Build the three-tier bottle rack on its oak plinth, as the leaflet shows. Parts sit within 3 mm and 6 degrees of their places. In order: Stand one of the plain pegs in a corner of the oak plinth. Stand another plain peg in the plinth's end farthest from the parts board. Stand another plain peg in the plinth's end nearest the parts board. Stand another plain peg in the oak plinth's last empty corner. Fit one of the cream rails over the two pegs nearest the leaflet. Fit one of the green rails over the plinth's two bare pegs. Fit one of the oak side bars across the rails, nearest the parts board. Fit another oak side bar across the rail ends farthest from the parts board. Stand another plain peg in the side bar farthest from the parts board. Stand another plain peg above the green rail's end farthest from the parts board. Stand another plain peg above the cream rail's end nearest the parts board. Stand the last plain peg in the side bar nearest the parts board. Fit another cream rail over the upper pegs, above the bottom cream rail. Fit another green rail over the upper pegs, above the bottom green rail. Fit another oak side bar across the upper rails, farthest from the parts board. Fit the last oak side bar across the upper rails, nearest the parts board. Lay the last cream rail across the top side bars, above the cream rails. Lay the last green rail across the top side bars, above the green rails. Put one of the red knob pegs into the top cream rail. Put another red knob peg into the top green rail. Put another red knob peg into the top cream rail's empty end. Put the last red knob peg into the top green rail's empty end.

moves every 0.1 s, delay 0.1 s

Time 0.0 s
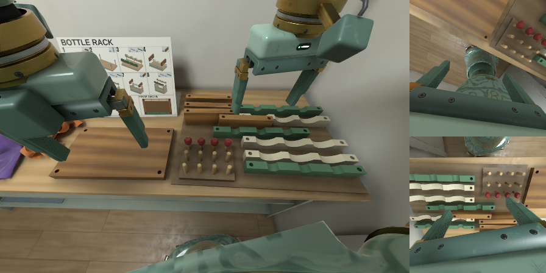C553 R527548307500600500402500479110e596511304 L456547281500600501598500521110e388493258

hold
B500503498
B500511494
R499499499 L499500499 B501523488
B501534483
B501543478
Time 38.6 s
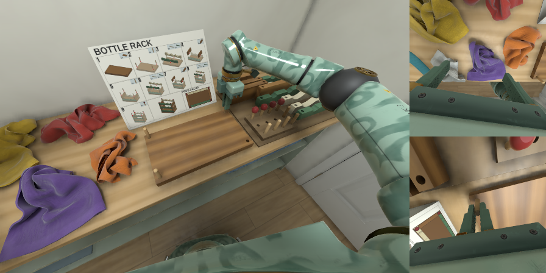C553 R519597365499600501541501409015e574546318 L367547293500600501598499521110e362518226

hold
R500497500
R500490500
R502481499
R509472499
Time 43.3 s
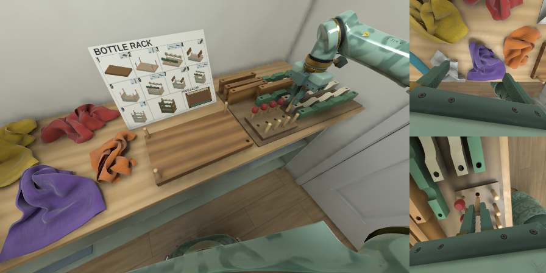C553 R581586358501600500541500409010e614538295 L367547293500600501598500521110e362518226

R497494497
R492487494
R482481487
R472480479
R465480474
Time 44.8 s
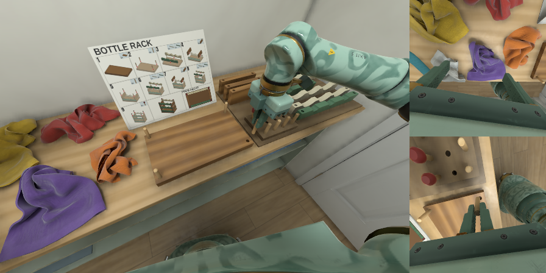C553 R538586327501600501541500409010e605541303 L367547293500600501598500521110e362518226

R496516496
R499508498500500500500
hold
hold
hold
hold
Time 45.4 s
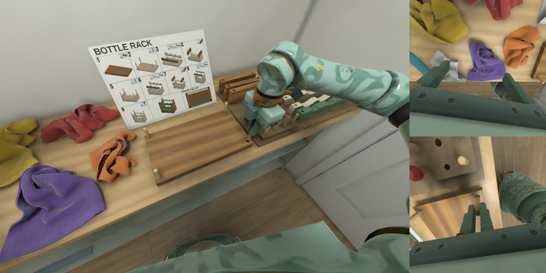C553 R536592326500600501541501409010e604546303 L367547293500600501598499521110e362518226

R501503500
R501506500
R501508500
R500508500
R500509499
R501510499
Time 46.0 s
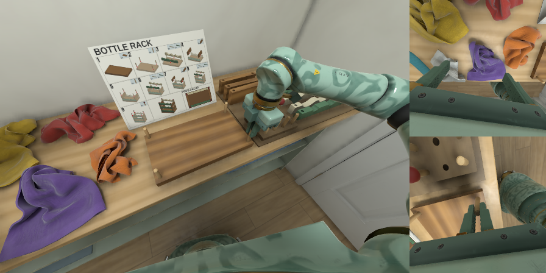C553 R537595326500600501541501409010e605547303 L367547293500600501598499521110e362519226

hold
hold
hold
R500500500499500500516
hold
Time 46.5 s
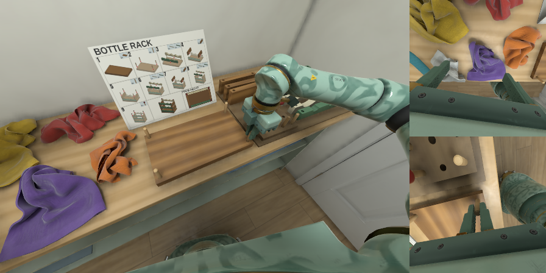C553 R537598326500600501541501409010e605549302 L367547293500600501598499521110e362518226

R500500499500500500500
hold
R501496500
R501489500
R500482500
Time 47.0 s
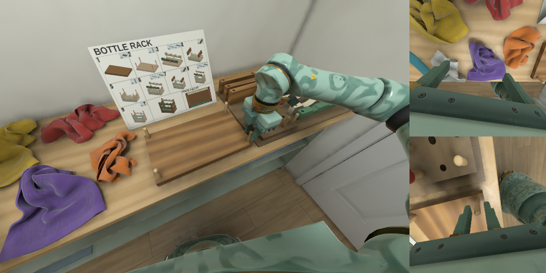C553 R537597326500600500541500409026e605548302 L367547293500600501598500521110e362518226

R500476499
R500476499
R500481499
R500489500
R500495500
